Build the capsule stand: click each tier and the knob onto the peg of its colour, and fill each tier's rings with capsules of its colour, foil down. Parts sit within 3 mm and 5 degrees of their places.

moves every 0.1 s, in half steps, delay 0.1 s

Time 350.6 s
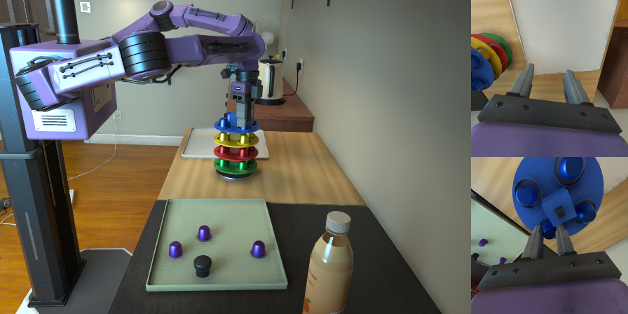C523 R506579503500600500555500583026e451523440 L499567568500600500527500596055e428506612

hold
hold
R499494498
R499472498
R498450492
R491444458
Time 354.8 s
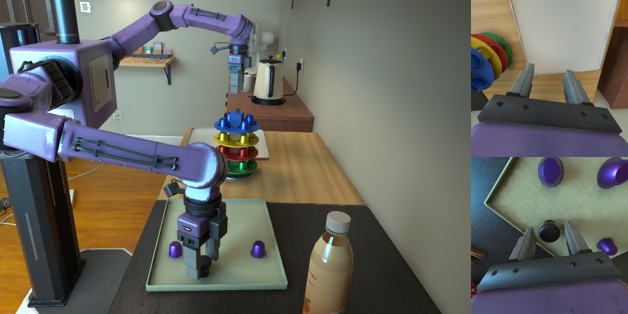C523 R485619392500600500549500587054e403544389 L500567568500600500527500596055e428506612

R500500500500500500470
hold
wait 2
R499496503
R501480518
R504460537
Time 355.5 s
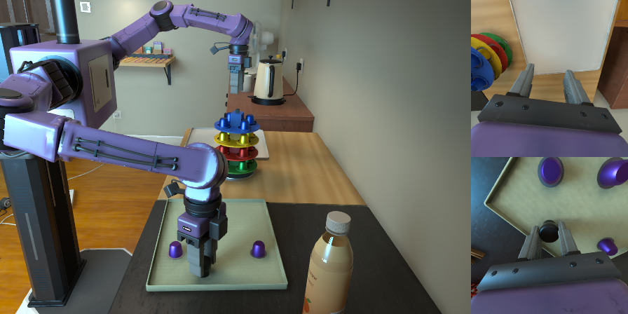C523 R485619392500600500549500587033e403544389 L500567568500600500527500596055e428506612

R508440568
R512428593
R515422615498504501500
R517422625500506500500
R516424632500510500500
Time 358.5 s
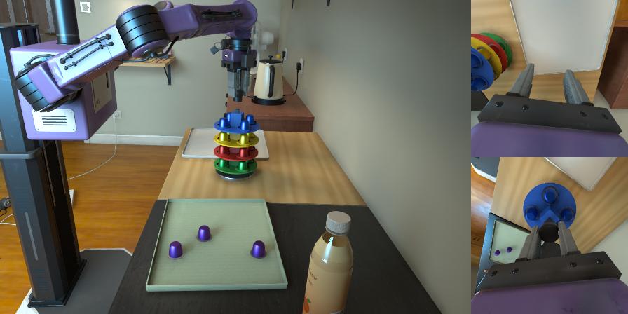C523 R500559513500600500575500566033e448512448 L500567568500600500527500596055e428506612

R502512499
R502524499
R502534499
R502536499
R500532500
R500526500
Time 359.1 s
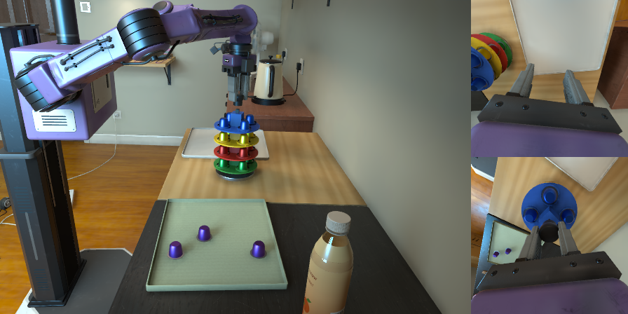C523 R500563513500600500575500566033e449514448 L500567568500600500527500596055e428506612

R499518498
R499510498
hold
hold
hold
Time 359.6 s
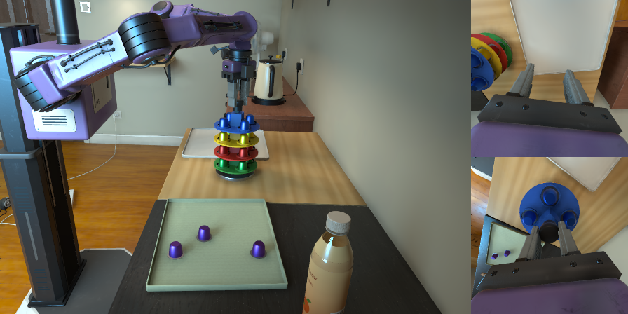C523 R500566513500600500575500566033e450515447 L500567568500600500527500596055e428506612

R500506500
R500512500
R500522500
R500526500
R500528500
R500532500
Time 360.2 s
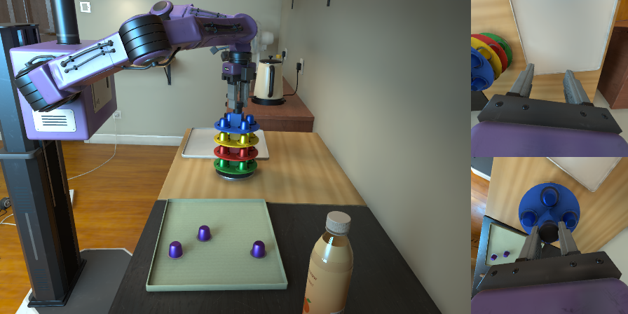C523 R500568513500600500575500566033e450516446 L499567568500600500527500596055e428506612

R500534500
R500532500
R500520500
R502508499
R502500499
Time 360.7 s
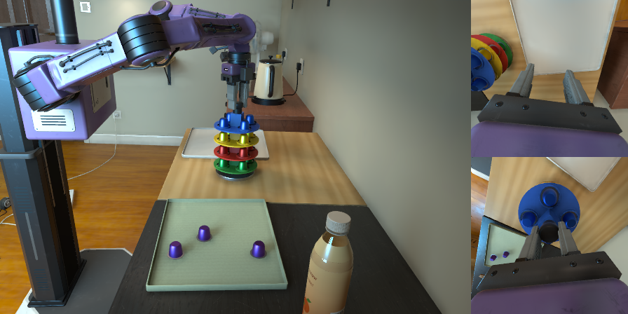C523 R500568513501600500575499566033e450516446 L499567568500600500527500596055e428506612

R500496500
R500496500
hold
hold
hold
R500496500500500500527
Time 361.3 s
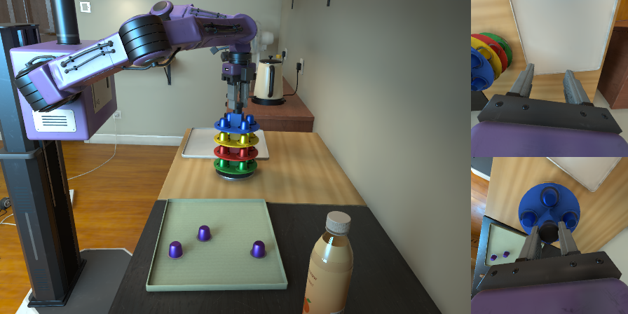C523 R500568513500600500575500566033e450516446 L500567568500600500527500596055e428506612

hold
hold
hold
R499484498
R500458496
R499432475
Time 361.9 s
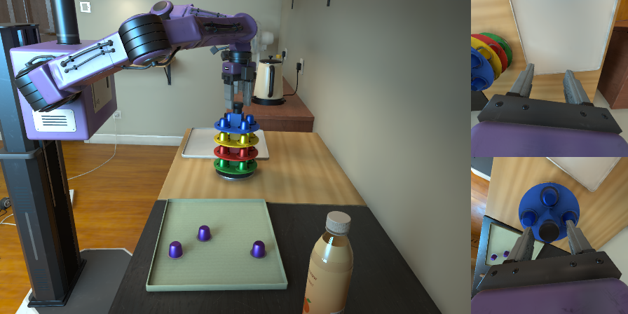C523 R501567513500600500575500566060e450516446 L500567568500600500527500596055e428506612

R500420437
R499432398
R500462365
R500496348
R501520343
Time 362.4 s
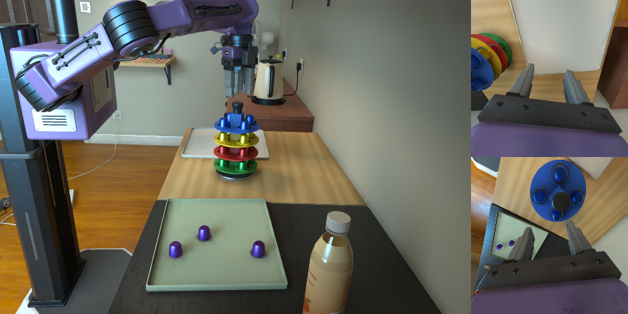C523 R501555499501600500575499566060e445510439 L500567569500600500527500596055e428506612

R501534357
R500536379
R497530413
R500520449498500501500
R500510477
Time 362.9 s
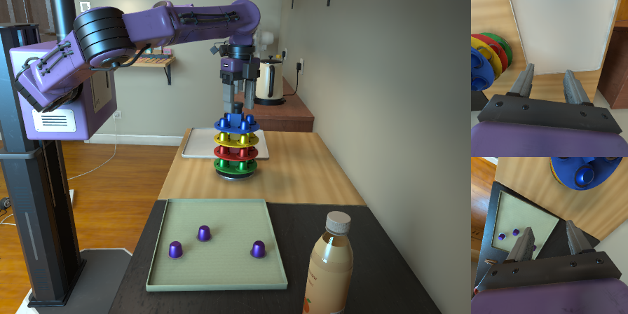C523 R501561475500600501575499566060e438513421 L500567568500600500527500596055e428506612

hold
hold
hold
hold
hold
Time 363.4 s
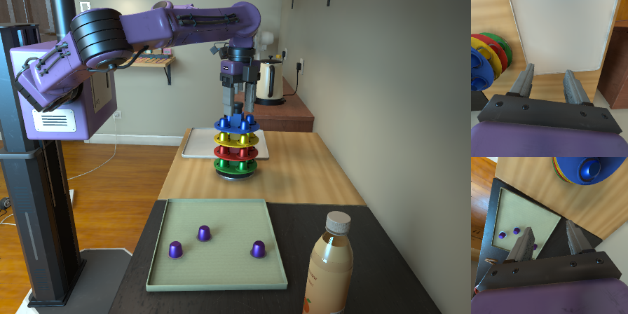C523 R501561473500600500575500566060e437514420 L500567568500600500527500596055e428506612

hold
hold
hold
hold
hold
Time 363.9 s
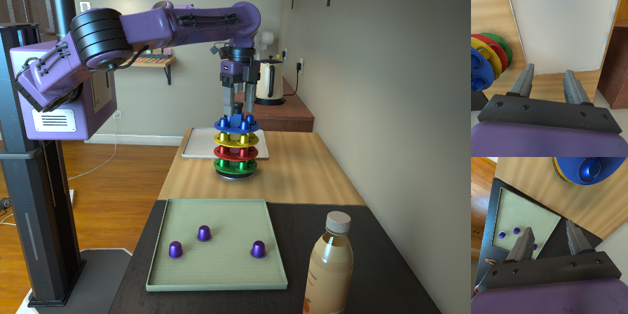C523 R501561473500600500575500566060e437514420 L500567568500600500527500596055e428506612

done
